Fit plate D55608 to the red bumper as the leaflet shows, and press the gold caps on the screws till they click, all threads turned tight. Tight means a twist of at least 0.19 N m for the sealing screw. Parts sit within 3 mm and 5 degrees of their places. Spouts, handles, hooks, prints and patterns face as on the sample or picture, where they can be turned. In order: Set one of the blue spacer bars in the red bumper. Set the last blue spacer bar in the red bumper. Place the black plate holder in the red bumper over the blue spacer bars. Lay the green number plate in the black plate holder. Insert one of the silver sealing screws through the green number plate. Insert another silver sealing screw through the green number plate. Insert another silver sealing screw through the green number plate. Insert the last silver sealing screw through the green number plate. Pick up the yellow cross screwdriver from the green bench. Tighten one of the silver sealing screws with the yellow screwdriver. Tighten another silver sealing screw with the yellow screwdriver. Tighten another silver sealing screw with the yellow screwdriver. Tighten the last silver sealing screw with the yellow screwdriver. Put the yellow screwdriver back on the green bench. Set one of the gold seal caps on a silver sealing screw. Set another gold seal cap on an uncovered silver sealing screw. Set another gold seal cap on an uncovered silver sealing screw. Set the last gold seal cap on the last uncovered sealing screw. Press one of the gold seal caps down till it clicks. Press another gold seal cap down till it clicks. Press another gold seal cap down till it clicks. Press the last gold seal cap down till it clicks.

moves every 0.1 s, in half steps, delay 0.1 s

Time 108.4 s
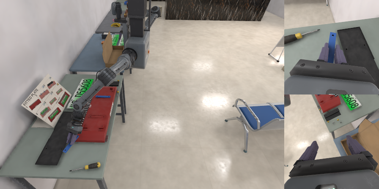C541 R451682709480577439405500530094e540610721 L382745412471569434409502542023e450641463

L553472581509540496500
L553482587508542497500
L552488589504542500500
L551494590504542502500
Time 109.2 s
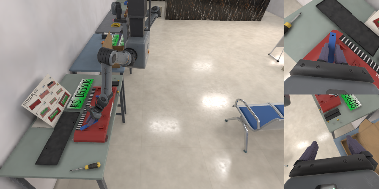C541 R451682709480577439405500530094e540610721 L405740450442574467449499586023e452612474

L551508590497542510500
L549510590497542510500
L545514585496542512500
L537518574496538512500
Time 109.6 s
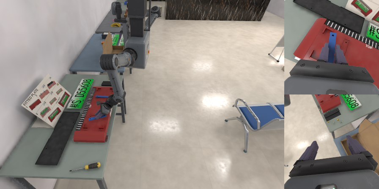C541 R451682709480577439405500530094e540610721 L416741470430569486479499598023e456618469

L526520560497530510500
L514518543498522508500
L506514523499516506500
L502510510
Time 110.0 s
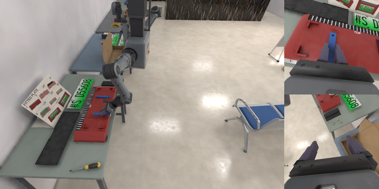C541 R451682709480577439405500530094e540610721 L421745481423564500499500600023e458631464

L498506504500502500500
hold
hold
hold
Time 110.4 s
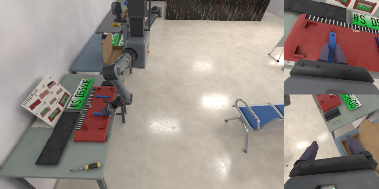C541 R451682709480577439405500530094e540610721 L421746482423564501501500600023e458633463

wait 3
L492502498503500499500
L480506499507500499500
L468510502514502498500
L459514502520502496500
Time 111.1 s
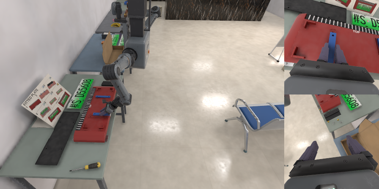C541 R451682709480577439405500530094e540610721 L419747482423564503501498600023e458632463

L458516499518500496500
L465516498515500496500
L479512501513500497500
L490508502
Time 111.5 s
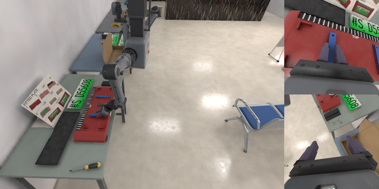C541 R451682709480577439405500530094e540610721 L410750482425565512502484599023e458632463

hold
hold
hold
L501504498
L499510497
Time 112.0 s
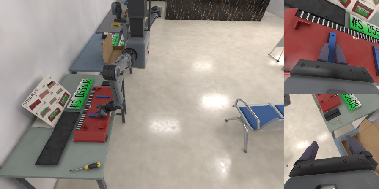C541 R451682709480577439405500530094e540610721 L409751482425565514502481598023e458633463

L496508498
L493502496502498501500
L496500496500498504500
L501502498499500506500
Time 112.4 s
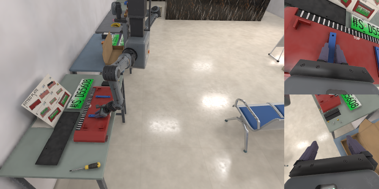C541 R451682709480577439405500530094e540610721 L408753481425565514501481598023e458634463

L500504500488500505500
L500504500479500503500
L501504503475500501500
L501504503478500500500
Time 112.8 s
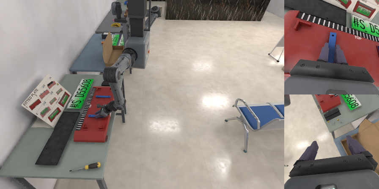C541 R451682709480577439405500530094e540610721 L408753482423563508502489599023e459637462

L500502500487500500500
L500500500
hold
hold
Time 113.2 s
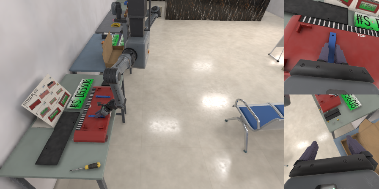C541 R451682709480577439405500530094e540610721 L408754482423563501502500600023e459638462

L500500500500500500519
hold
hold
hold
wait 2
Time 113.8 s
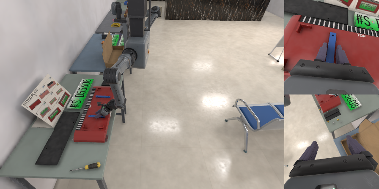C541 R451682709480577439405500530094e540610721 L408754482423563501502500600039e459638462

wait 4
L502494501
L503484499
L503472499
L499462502502498501460
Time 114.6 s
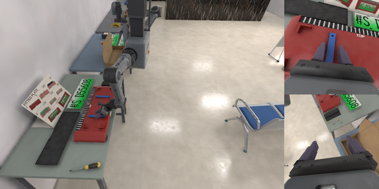C541 R451682709480577439405500530094e540610721 L409752482423563502502500600042e459637462

L487460507507494499460
L471464512515488496460e488454519
L451478522523480494500
L435494532532472494500
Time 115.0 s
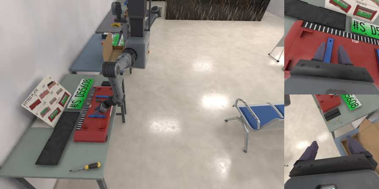C541 R451682709480577439405500530094e540610721 L406744483423564501497494600042e457627465

L420504538538466492467
L412512541543462490500
L407516543543460490500
L407516543543458490500
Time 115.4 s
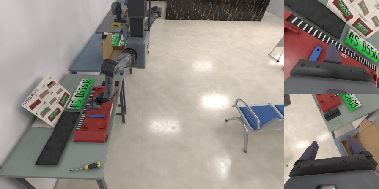C541 R451682709480577439405500530094e540610721 L389745491427568501472468591000e457627465

L410516542541458489500
L411516543541458489500
L410514542541456489500
L410516540540456491500
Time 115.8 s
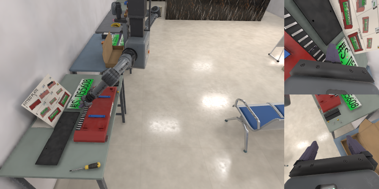C541 R451682709480577439405500530094e540610721 L368748501431572501444446563000e456644461

L418520539538458490500
L426524537536458491500
L441526528529464492500
L460528522524472492500
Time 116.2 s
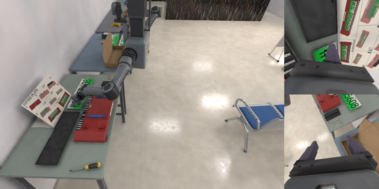C541 R451682709480577439405500530094e540610721 L349752509435576501426437523000e452675464

L479524512516480495500
L491518504508488497500
L499510502
hold
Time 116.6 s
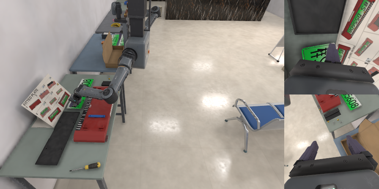C541 R451682709480577439405500530094e540610721 L343757512438579501421438502000e448687469

L500500500500500500500
L500500500
hold
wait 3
L502508496
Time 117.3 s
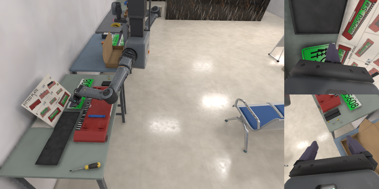C541 R451682709480577439405500530094e540610721 L343758512438579501421438502000e448687469

L503520495
L502530492
L502534492
L501530489
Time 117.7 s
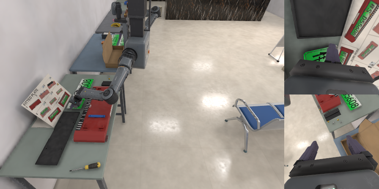C541 R451682709480577439405500530094e540610721 L343762511438579501421438502000e449688469

L501520485
L500510478
L498504472
L497500465
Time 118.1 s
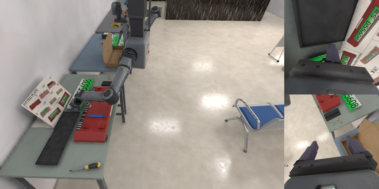C541 R451682709480577439405500530094e540610721 L344766507438579502421438502000e450689469

L499500457
L499500453
L497500452
L499500453
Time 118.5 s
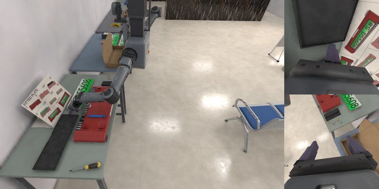C541 R451682709480577439405500530094e540610721 L343767498438579501421438502000e451685468

L500500455
L499500466
L498498477
L499500488
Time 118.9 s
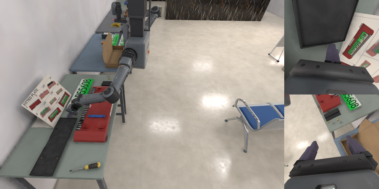C541 R451682709480577439405500530094e540610721 L343767489438579501421438502000e452682466

hold
hold
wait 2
L499494502
L501486503
